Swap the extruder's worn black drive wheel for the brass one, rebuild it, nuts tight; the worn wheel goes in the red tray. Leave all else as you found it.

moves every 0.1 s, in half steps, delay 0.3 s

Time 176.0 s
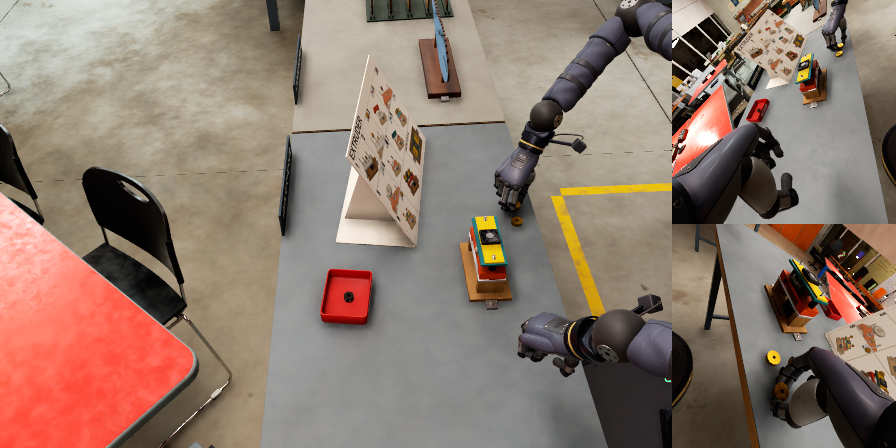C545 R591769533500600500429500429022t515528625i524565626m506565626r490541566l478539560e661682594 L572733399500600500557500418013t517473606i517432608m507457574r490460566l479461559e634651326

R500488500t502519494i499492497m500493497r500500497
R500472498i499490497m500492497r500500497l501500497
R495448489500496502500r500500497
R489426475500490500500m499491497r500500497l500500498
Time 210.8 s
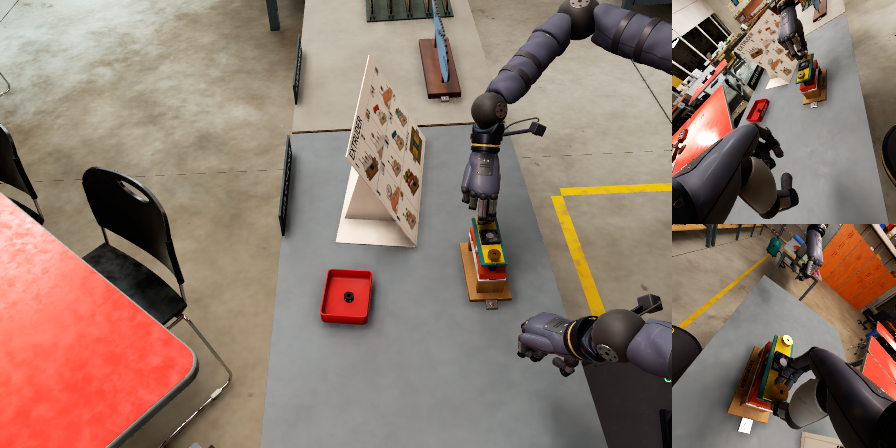C545 R564741497500600500475500403018t516529624i524562626m506562625r490543556l478542551e621668574 L572733399500600500557500418013t517473606i517432608m507457574r490460566l479461559e634651326

R500502500500546500500e496464484
R502500500500544498500e505516509
R500500500500544498500e506544519
R500502500500554500500e504570522
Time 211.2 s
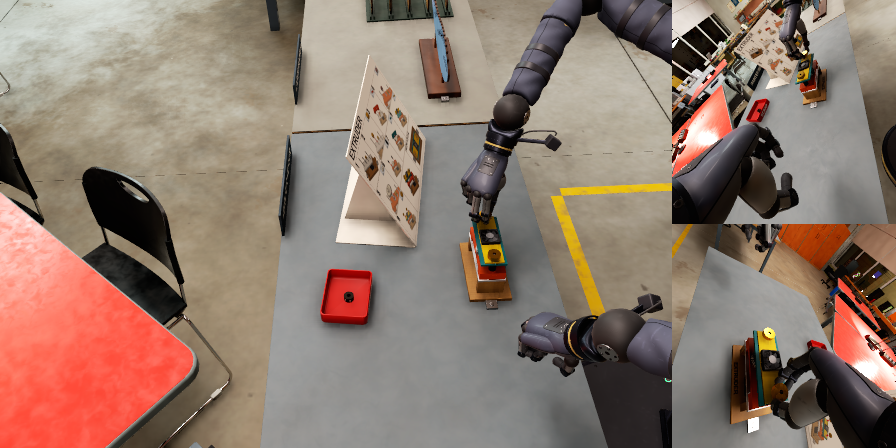C545 R564741497500600500438500422018t516529624i524562625m506562625r490543556l478542551e621653570 L572733399500600500557500418013t517473606i517432608m507457574r490460566l479461559e634651326

R500502500500576500500e495582511
R500500500500584502500
R498500500500554502500
hold
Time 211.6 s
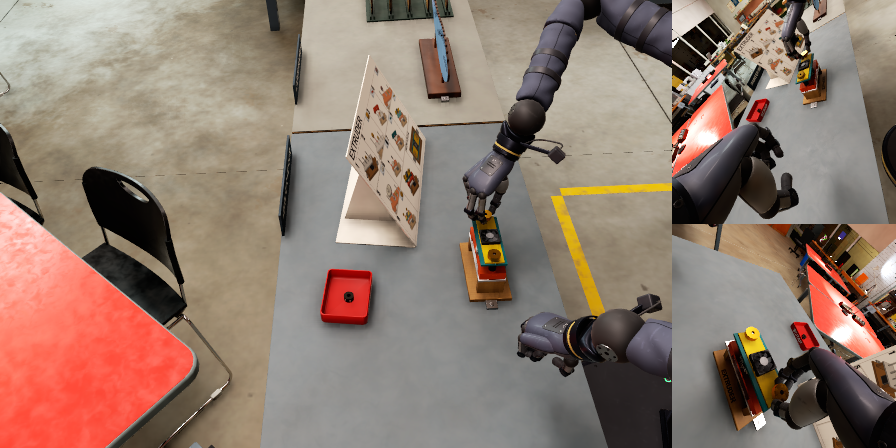C545 R564741497501600500415501447018t514529624i524561625m506563625r490543556l478542551e622660574 L572733399500600500557500418013t517473606i517432608m507457574r490460566l479461559e634651326

hold
hold
hold
R489502495t503517496i499493498m500493497
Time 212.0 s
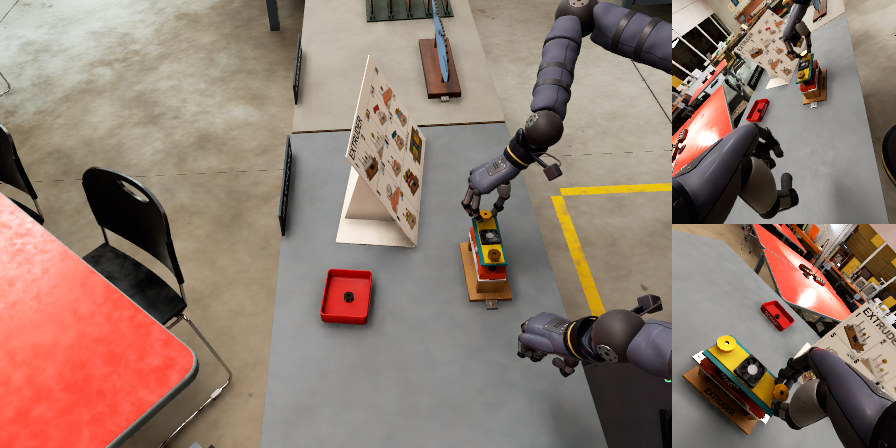C545 R564741497499600500401499484018t514529624i524561625m506563625r490543556l478542551e620668572 L572733399500600500557500418013t517473606i517432608m507457574r490460566l479461559e634651326

R479502488t501508498i500497499m500497499
R474502481500502500500t500501500i500502501m500501501
R473502477t501502499i500505501m500505501
R471502479t501504499i500506501m500506501
